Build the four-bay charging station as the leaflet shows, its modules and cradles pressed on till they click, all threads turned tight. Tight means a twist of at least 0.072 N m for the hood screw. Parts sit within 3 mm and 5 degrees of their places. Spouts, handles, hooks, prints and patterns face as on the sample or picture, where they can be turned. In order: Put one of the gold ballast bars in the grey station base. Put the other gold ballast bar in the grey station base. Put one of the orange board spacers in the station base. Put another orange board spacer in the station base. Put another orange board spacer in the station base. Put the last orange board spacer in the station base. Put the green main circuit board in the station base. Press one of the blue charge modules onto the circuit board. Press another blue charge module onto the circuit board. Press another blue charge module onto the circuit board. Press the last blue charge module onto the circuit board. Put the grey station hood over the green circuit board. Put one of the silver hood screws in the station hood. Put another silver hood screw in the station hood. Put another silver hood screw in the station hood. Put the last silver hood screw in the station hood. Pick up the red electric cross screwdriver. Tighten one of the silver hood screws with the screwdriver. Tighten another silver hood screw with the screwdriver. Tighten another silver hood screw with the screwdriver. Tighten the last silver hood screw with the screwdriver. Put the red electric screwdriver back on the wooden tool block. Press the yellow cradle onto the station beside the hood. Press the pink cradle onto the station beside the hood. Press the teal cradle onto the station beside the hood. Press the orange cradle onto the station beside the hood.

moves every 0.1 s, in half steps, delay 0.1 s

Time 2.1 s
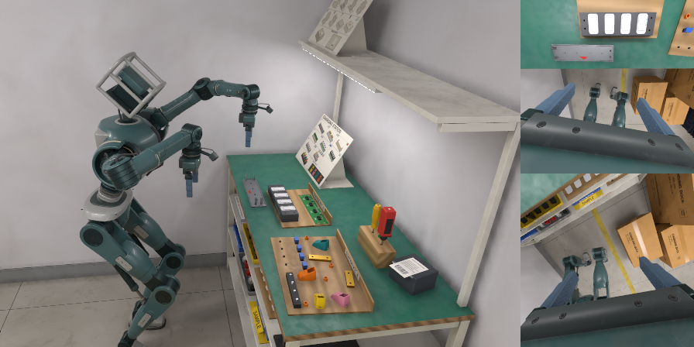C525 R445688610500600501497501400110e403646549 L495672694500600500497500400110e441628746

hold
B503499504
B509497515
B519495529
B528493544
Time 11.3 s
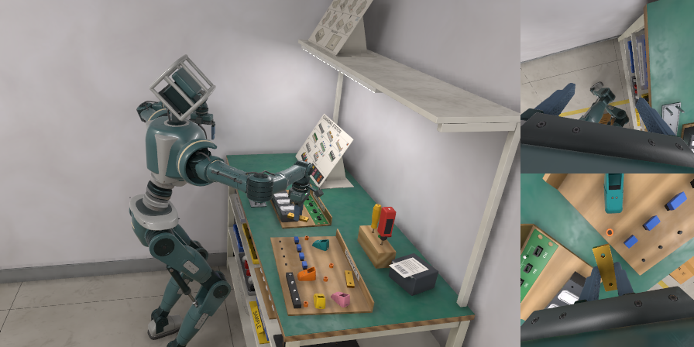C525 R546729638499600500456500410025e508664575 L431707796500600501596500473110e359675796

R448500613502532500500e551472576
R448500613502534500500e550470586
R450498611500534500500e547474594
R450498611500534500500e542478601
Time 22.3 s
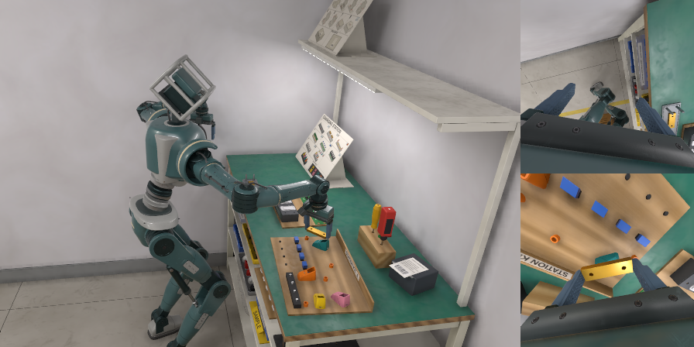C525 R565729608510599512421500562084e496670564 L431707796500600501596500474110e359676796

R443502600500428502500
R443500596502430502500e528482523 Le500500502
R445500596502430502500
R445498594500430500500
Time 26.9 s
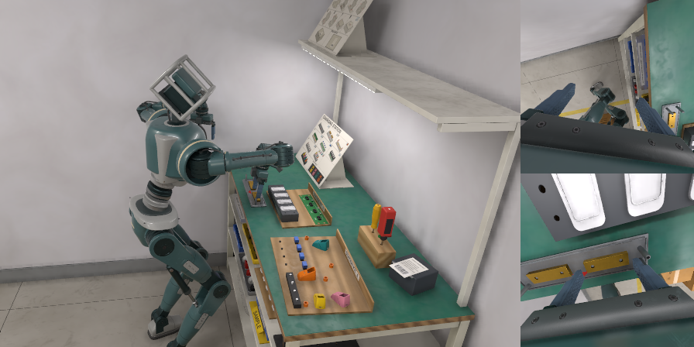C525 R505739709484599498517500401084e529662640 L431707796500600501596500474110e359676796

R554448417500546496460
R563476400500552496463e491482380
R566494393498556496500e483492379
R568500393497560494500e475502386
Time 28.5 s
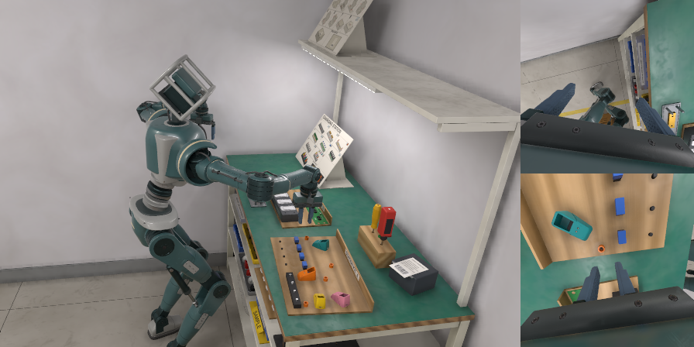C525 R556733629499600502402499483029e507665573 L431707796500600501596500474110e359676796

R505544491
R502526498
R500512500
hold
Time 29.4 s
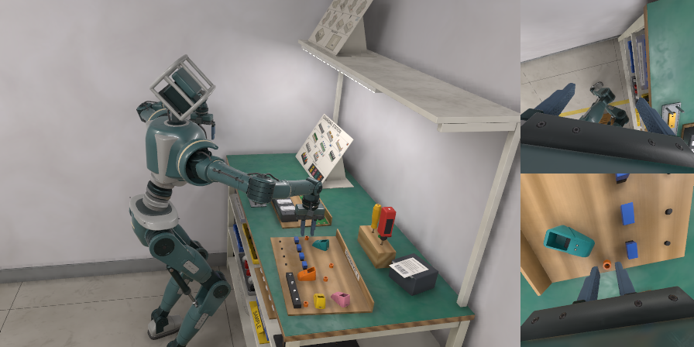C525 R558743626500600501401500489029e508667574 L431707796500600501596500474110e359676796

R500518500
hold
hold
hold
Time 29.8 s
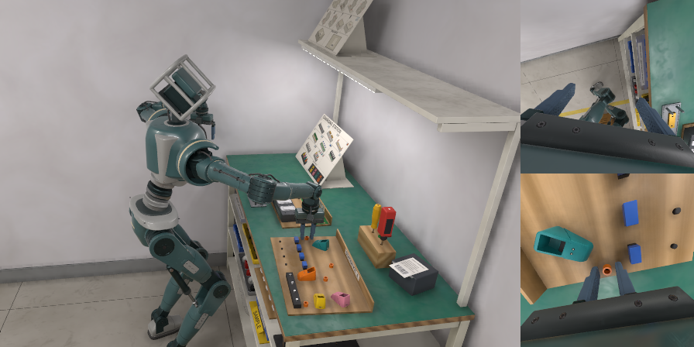C525 R558747626499600501401499489029e509667575 L431707796500600501596500474110e359676796

R500500500500500500483
hold
hold
hold
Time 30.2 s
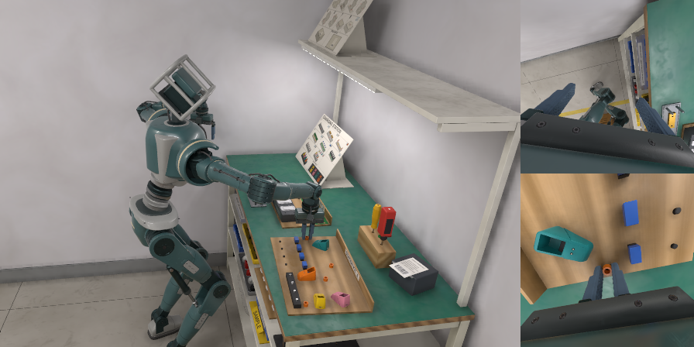C525 R558747626499600501401499489015e509667575 L431707796500600501596500474110e359676796

hold
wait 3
R500470500
R498440504500498500500
R486416527500488500500
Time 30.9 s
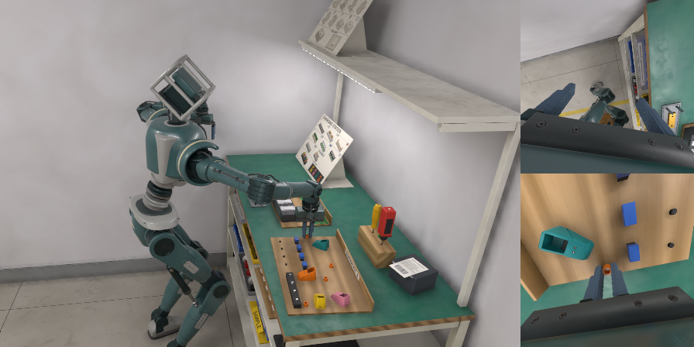C525 R558743626500600501401500489015e508667574 L431707796500600501596500474110e359676796

R473416553500478500500
R458436582500472500500
R447466601500468500500e534472543
R444488612500464502500
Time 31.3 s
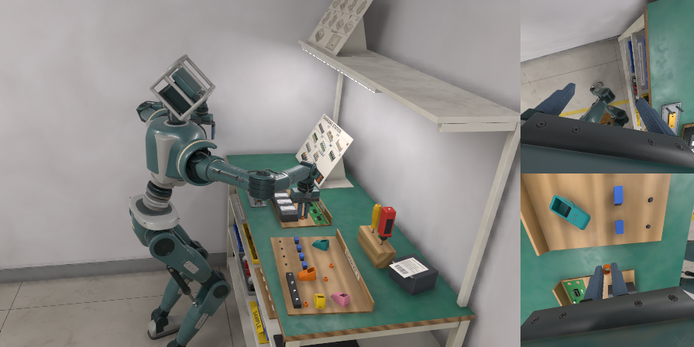C525 R551728639500600501404500473015e509664575 L431707796500600501596500474110e359676796

R442496614500460502500
R442500614500458500500
R442502612502458500500e544480584
R442500614502456500500e541480593
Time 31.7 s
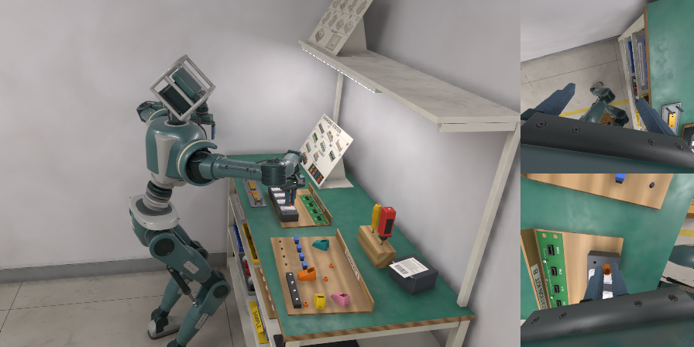C525 R539727662500600500416500446015e519659589 L431707796500600501596500474110e359676796

R442500612500454502500e536478601
R442500614500454502500
R442500614502454500500
R442500614502452500500
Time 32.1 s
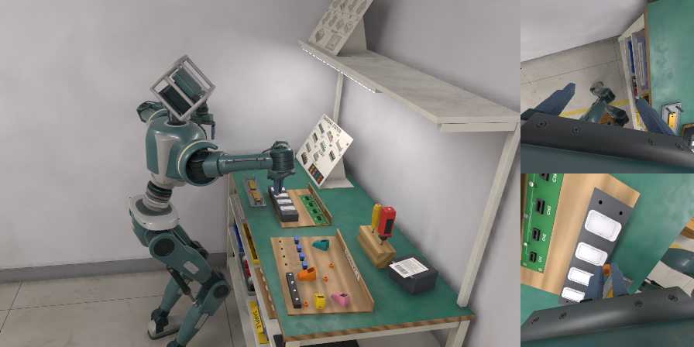C525 R528727682499600500434499424015e526654610 L431707796500600501596500474110e359676796

R442500612502452500500
R442500612502454500500e499500615
R442500612502456500500e489500618
R442500614500458500500e479506620
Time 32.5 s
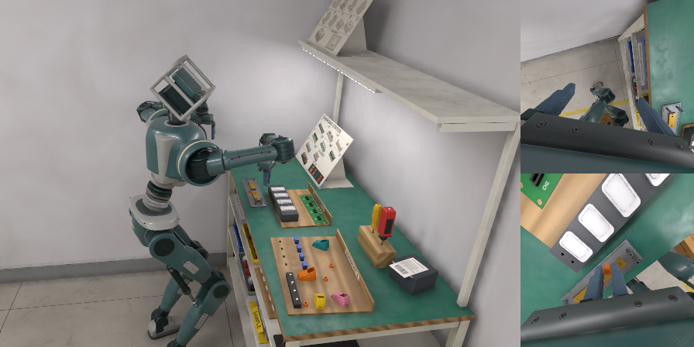C525 R515727709499600500468500405015e528654634 L431707796500600501596500474110e359676796

R442500614500458500500e471510615
R442500614502460500500
R444500612502462500500
R448502605502468500500
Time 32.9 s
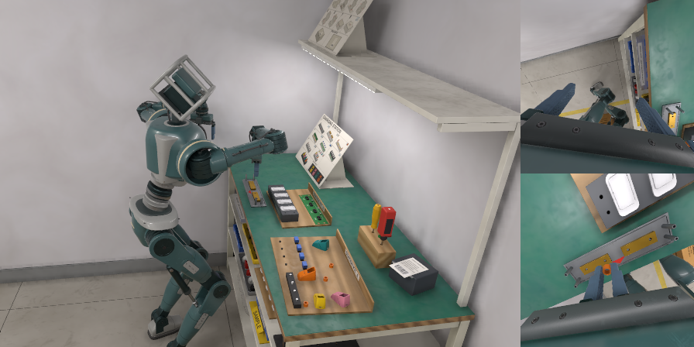C525 R503727733499600500497500400015e522656659 L431707796500600501596500474110e359676796

R451508597500472500500
R459518580500478500500
R471526559502484500500
R487528533
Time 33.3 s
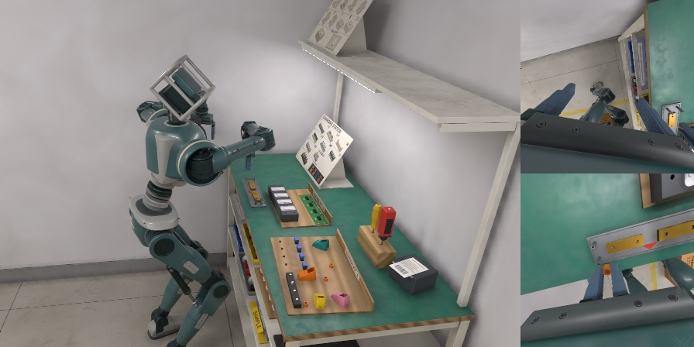C525 R493730752499600499516499401015e511661679 L431707796500600501596500474110e359676796

R495526514
R500516504
R500508500500500500500
hold
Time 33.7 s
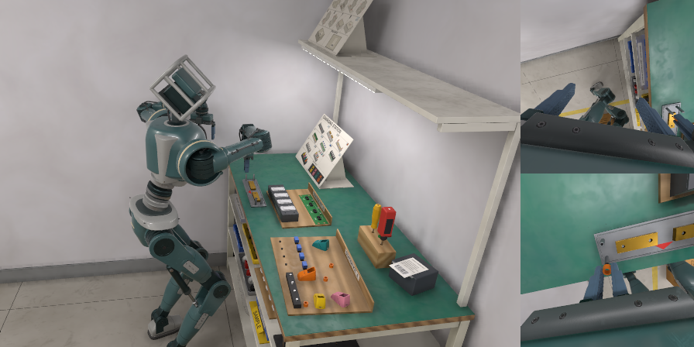C525 R492734755499600500518501402015e507665683 L431707796500600501596500473110e359676796

hold
R500524500
R500550500
R500554500
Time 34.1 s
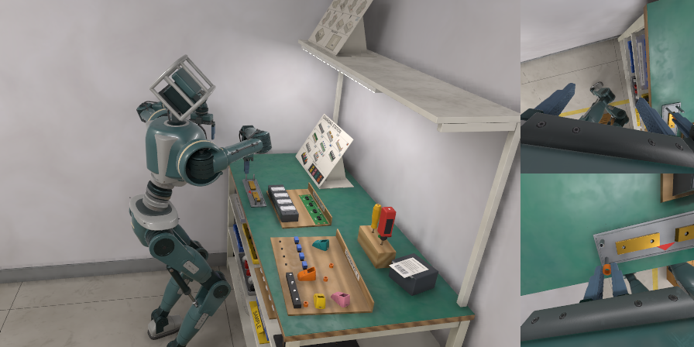C525 R492738755499600500518500402015e507666683 L431707796500600501596500474110e359676796

R500542500
R500530500
R500522500
hold
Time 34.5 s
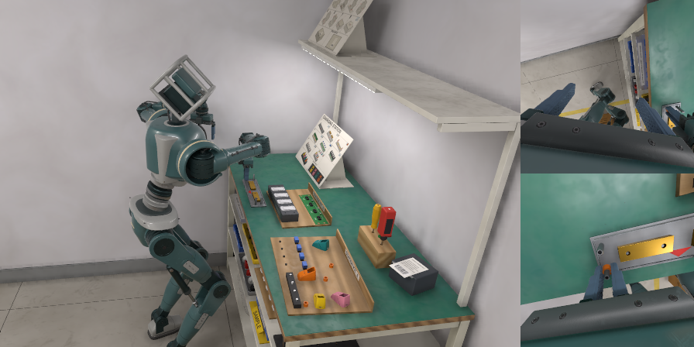C525 R492746755499600500518500402015e507671684 L431707796500600501596500474110e359676796

R500504500
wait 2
R500500500500500500510
R500500500500500500506
hold
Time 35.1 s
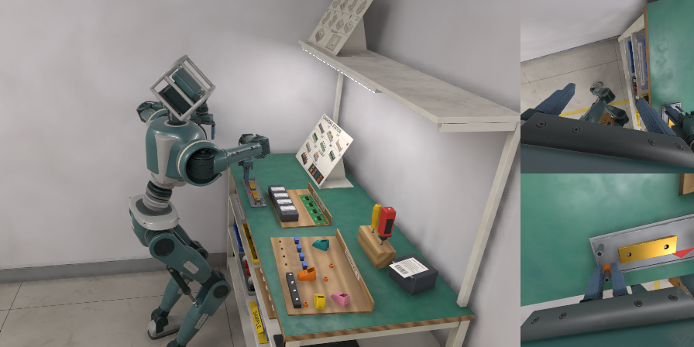C525 R492747755499600500518500402017e507672684 L431707796500600501596500474110e359676796

hold
R500482500
R500454500
R500434500500500500507
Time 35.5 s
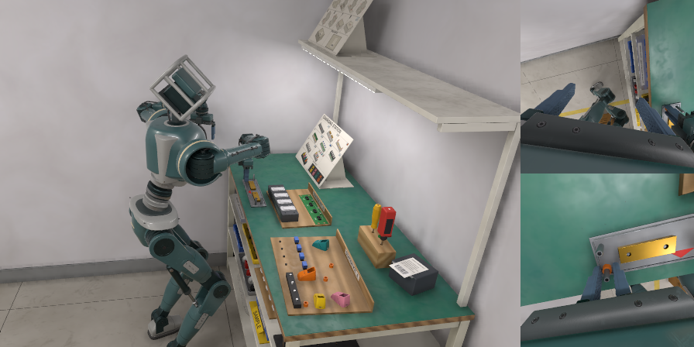C525 R492746755499600500518500402021e507672684 L431707796500600501596500474110e359676796

R500430500
R508446483500502500500
R522474454500508500500
R539494422500516500500e554472431
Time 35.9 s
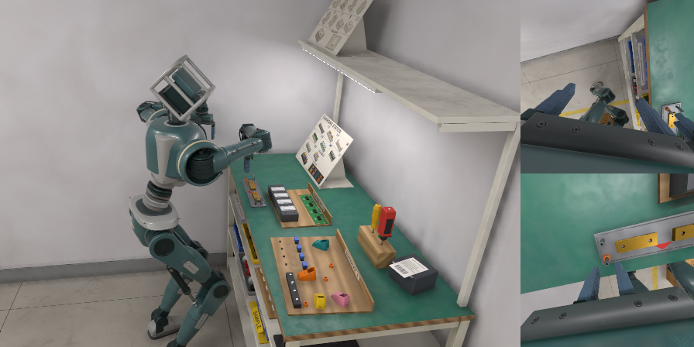C525 R492733754499600501518501402028e508664682 L431707796500600501596500474110e359676796

R549498403500520500500
R554496390498524502500
R556498386498526502500
R556500386498528500500
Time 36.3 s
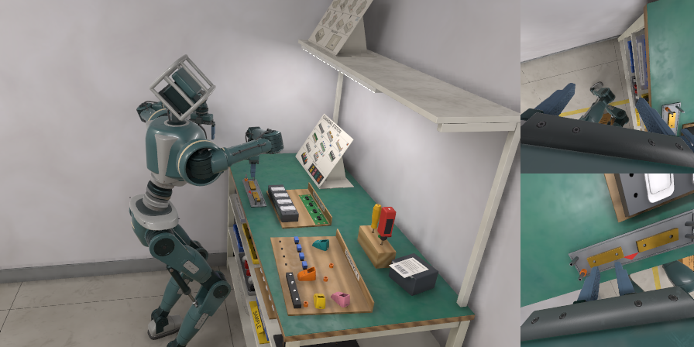C525 R501731735499600501504501400028e520659664 L431707796500600501596500473110e359676796

R556500386498528500500
R556500386500530500500
R556500388500532500500e515490382
R556500388498534500500e505490385
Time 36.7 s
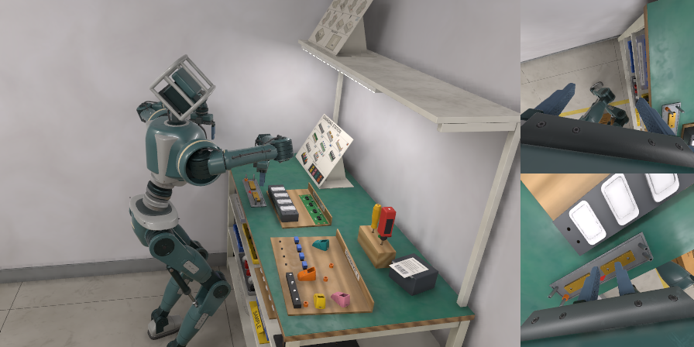C525 R513731711499600501483501401028e528657640 L431707796500600501596500474110e359676796

R556500388498534500500e497498384
R556500386498534500500e489504383
R556502386498534500500e479504387
R556500388498536500500
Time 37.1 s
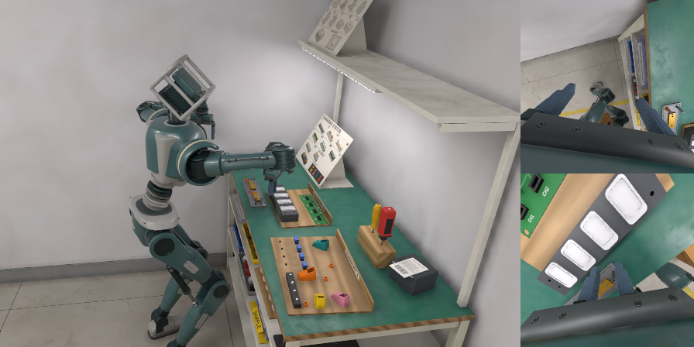C525 R524731688499600501460501408028e528656615 L431707796500600501596500474110e359675796

R556500388498536500500
R556500386500536500500
R554500386500536500500
R554500388498536498500
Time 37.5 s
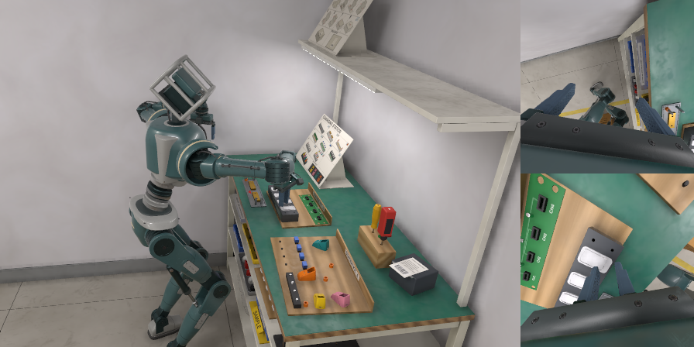C525 R536731664499600501437500422028e521659592 L431707796500600501596500474110e359676796

R556500388498534498500e454512434
R556500388498534500500e452512438
R556500386500534500500
R556500386498534500500
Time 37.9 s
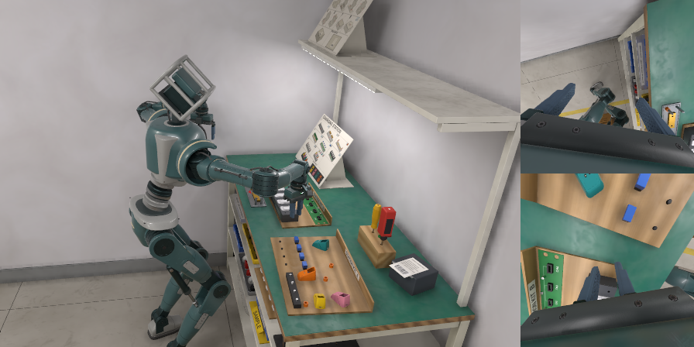C525 R547731641499600501420500440028e510663577 L431707796500600501596500474110e359676796

R556500388498532500500
R556500388498530500500
R556500386500530498500
R556500388500528498500
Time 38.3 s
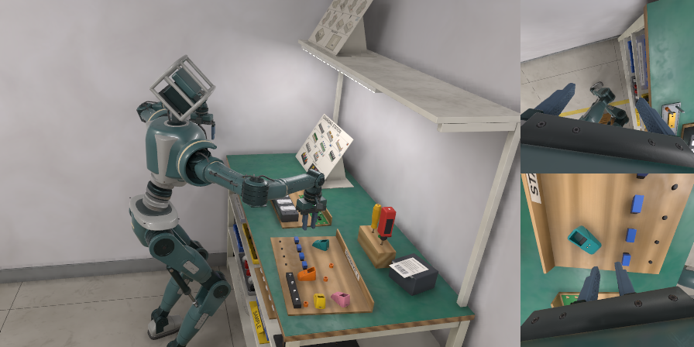C525 R559731617499600501408500461028e503667569 L431707796500600501596500474110e359676796

R556502388498526500500
R552508393498524500500
R549516403500520498500
R539530424500516498500e518494516
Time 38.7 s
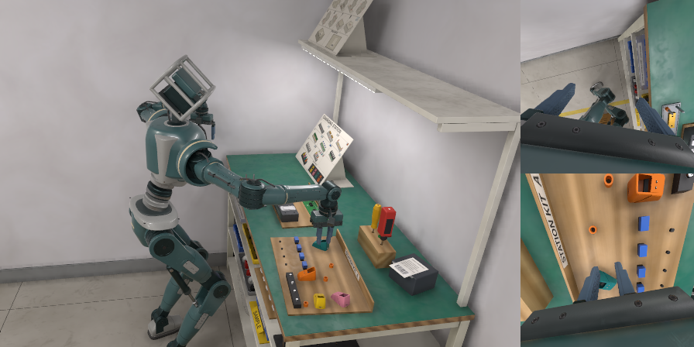C525 R570732597499600501403500477028e501669568 L431707796500600501596500474110e359676796

R527542449498512500500
R517542472
R507536487
R502522498500500498500
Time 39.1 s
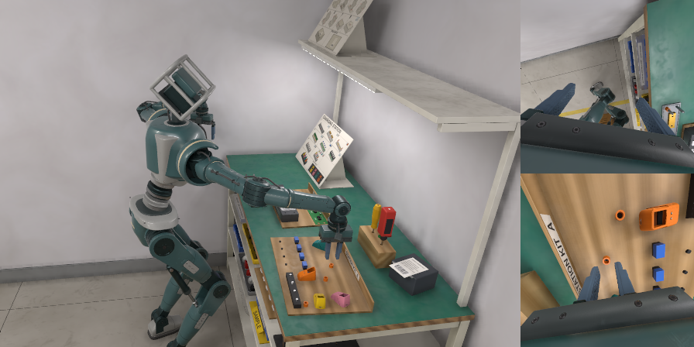C525 R577740582499600501401499488028e505668571 L431707796500600501596500473110e359676796

hold
hold
R500500500
hold
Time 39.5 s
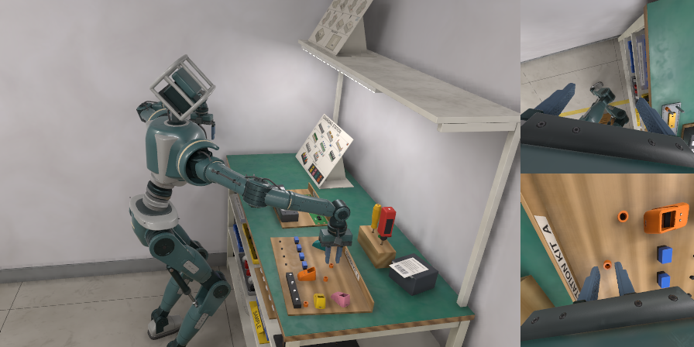C525 R577742581500600501401500488028e505669571 L431707796500600501596500474110e359676796

R500502500
R498504500
R498510500
R498516500
R500518500
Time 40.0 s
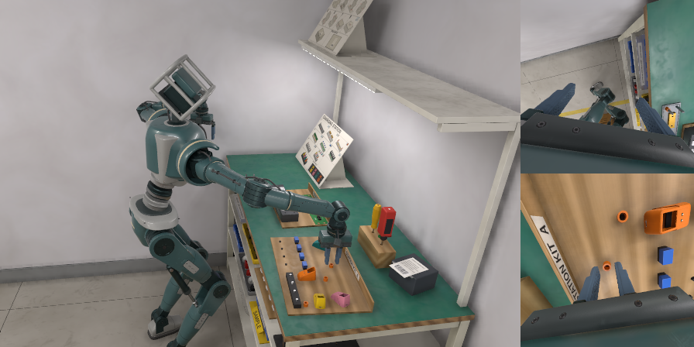C525 R577743581500600501401500488028e505669571 L431707796500600501596500474110e359676796

R500516500
R500510500
hold
hold
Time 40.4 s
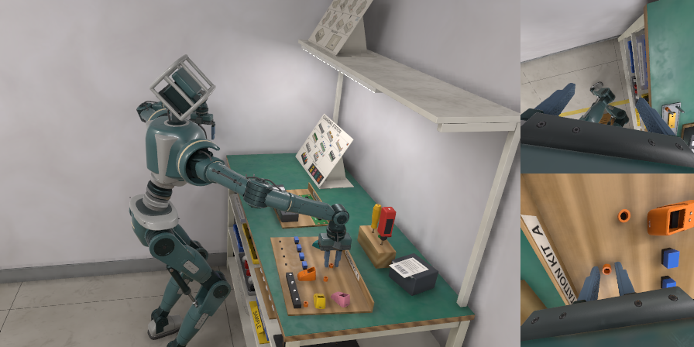C525 R577747581500600501401500489028e506669572 L431707796500600501596500474110e359676796

R500500500500500500484
hold
hold
hold
hold
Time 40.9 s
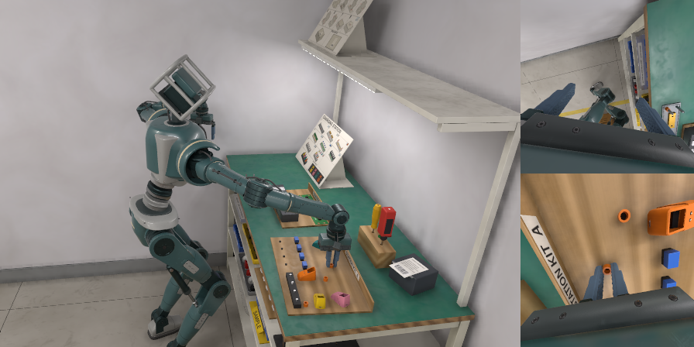C525 R577747581500600501401500489015e506670572 L431707796500600501596500474110e359676796

hold
R500472500
R498440504
R490418527500494500500
R477416552500486500500
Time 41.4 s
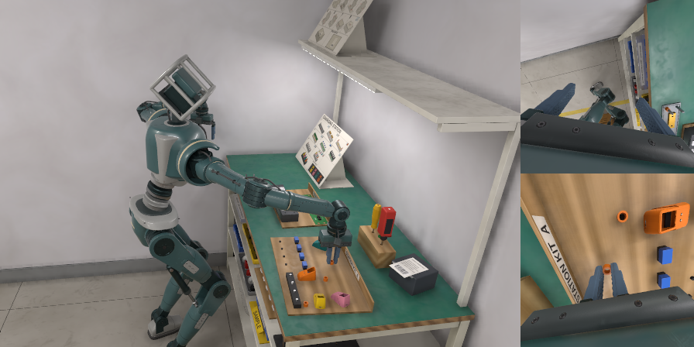C525 R577743581500600501401500488015e504669570 L431707796500600501596500474110e359676796

R465436582500478500500
R457464600500476500500
R452486611500474502500
R450496613500474502500
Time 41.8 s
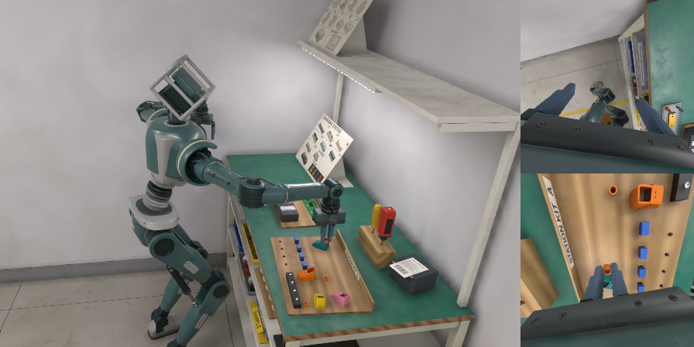C525 R570728597501600501403501475015e501668568 L431707796500600501596500474110e359676796

R451502615500472502500e516486517
R453502615500470500500e527478526
R452500613500470500500e529480527
R450500613502468502500e536482537
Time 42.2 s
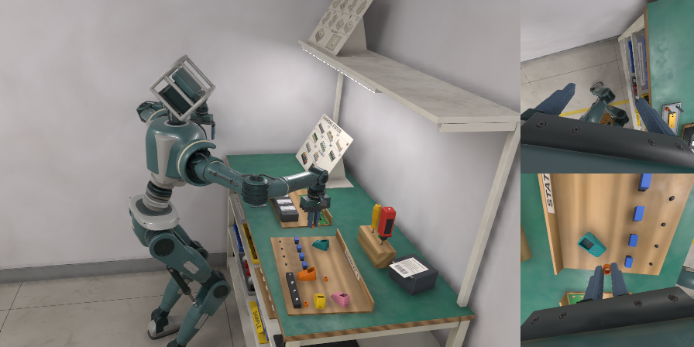C525 R560727621500600500410500456015e504665571 L431707796500600501596500473110e359676796

R450502613502466502500
R453502615502466502500
R453500615500466500500
R451500615500466500500e547478574
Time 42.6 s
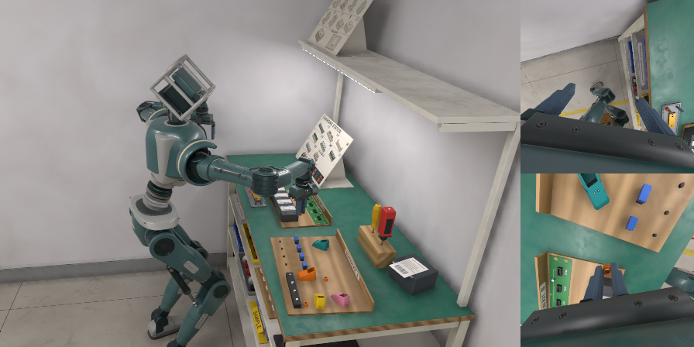C525 R549727644499600501423500436015e513661580 L431707796500600501596500473110e359675796

R450500613502466500500e544474582
R452500613502466502500
R452498613500464500500
R452500613500464500500
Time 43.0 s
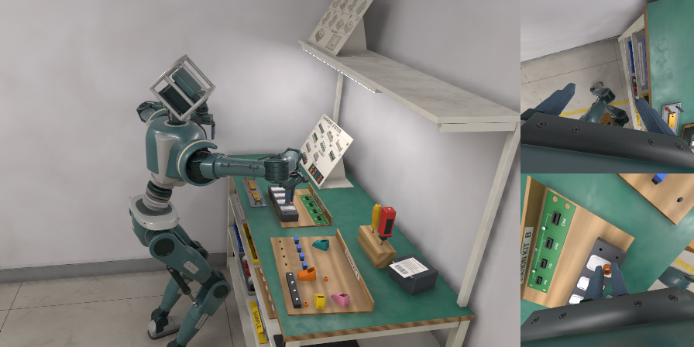C525 R539727668499600500441500419015e522657597 L431707796500600501596500474110e359676796

R452500613502466500500
R452500613502466502500e518490609
R452500613500466500500
R453500615500466500500
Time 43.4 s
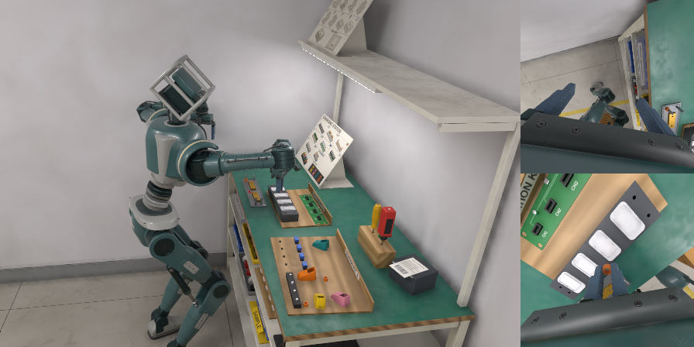C525 R530727689499600500461500408015e528655619 L431707796500600501596500474110e359676796

R451500615502468500500
R450500613502470500500
R452500613502470500500
R452500613500472500500e468508609
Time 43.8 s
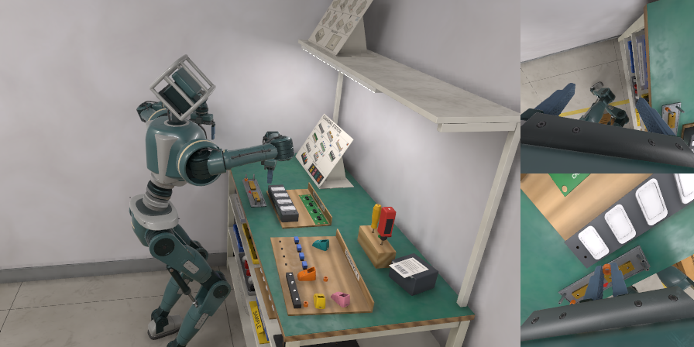C525 R519727715499600500487500401015e527655643 L431707796500600501596500474110e359675796

R452500613500474500500e458510610
R452500611502474500500e452516607
R456504605502478500500e447522597
R463510594502482500500e444524588
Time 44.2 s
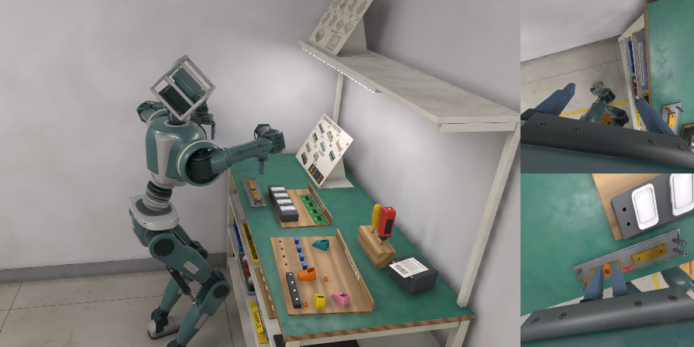C525 R509727739499600500507500400015e519658666 L431707796500600501596500474110e359676796

R471520573502486500500
R479528552502490500500
R491530529
R497524512
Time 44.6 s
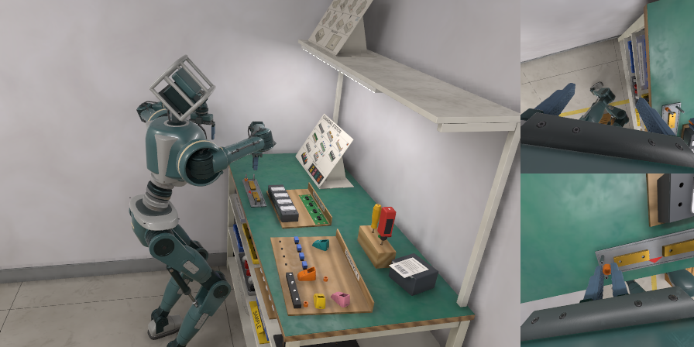C525 R502731755499600500518500402015e509664681 L431707796500600501596500474110e359676796

R502514502
hold
hold
hold
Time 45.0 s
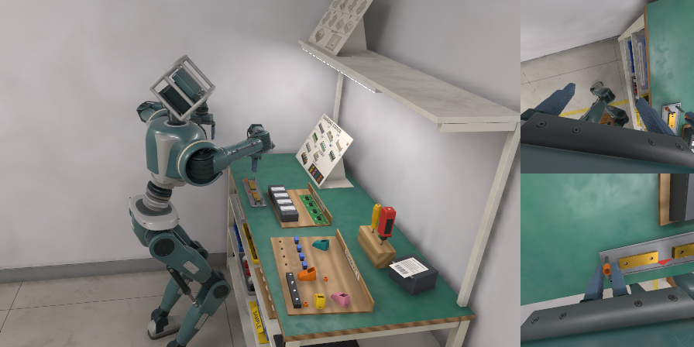C525 R502734757499600500518501402015e507666683 L431707796500600501596500473110e359676796

R500526500
R500550500
R498554500
R500542500
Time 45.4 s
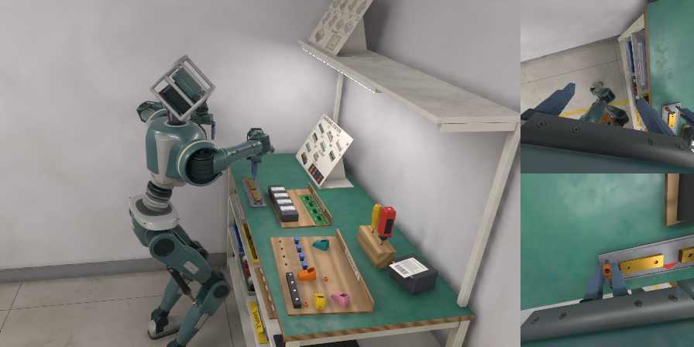C525 R502741757499600500518501402015e507669683 L431707796500600501596500474110e359676796

R500530500
R500520500
R500512500
hold
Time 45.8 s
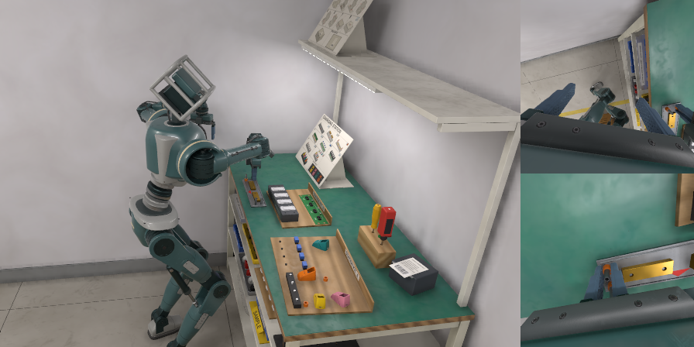C525 R502746757499600500518501402014e506673684 L431707796500600501596500474110e359676796

R500500500
hold
R500500500500498500507
hold
R500500500500500500500
hold
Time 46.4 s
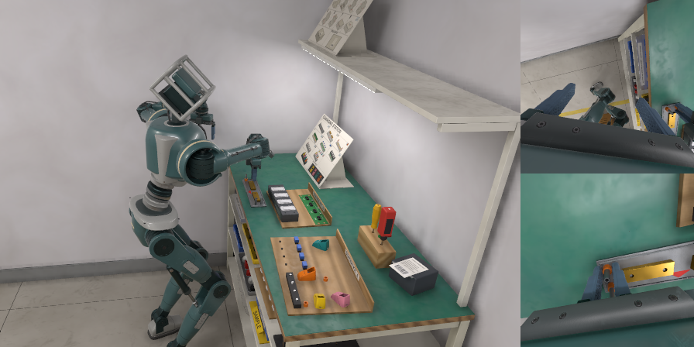C525 R502747757499600500519501402019e506673684 L431707796500600501596500474110e359676796

R500496500
R500476500
R500452500500500500507
R500436500
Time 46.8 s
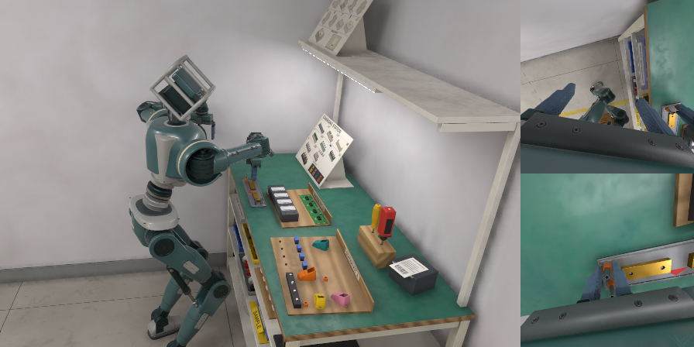C525 R502743757499600500518501402021e507672684 L431707796500600501596500474110e359676796

R500434500
R500446500
R500462500
R500480500
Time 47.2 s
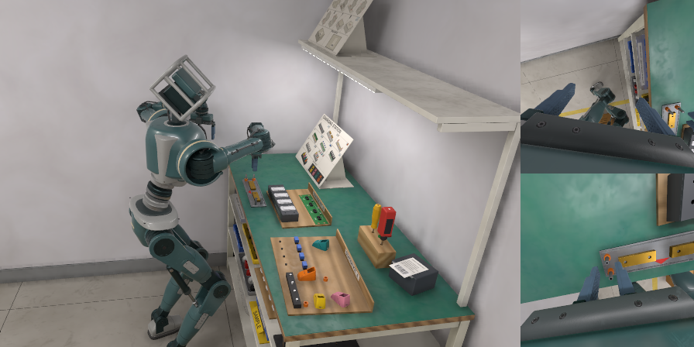C525 R502732757499600501518501402028e507665683 L431707796500600501596500474110e359676796

hold
hold
hold
B500500495
B500500480
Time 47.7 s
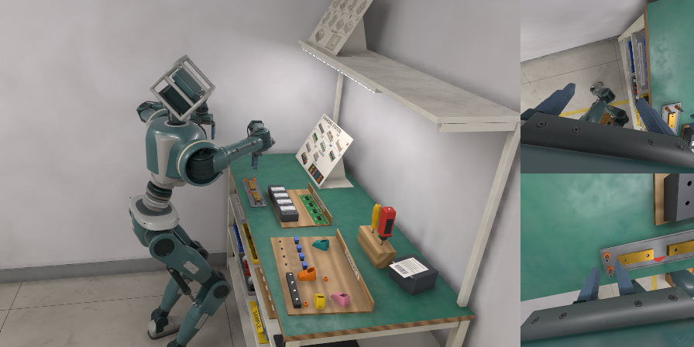C525 R502730757499600500518501402028e507664683 L431707796500600501596500473110e359676796

B500500463
B500500452
B500499454
B499499467
